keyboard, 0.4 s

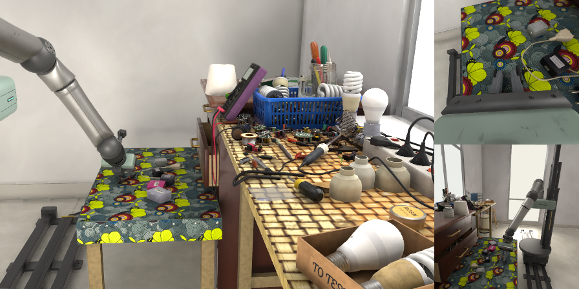R -325 565 1590, 8 64 76, 99 0 -11, 18. Base. Camera 1005, 0 28 96, 100 -1 0

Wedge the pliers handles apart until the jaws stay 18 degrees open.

> r15
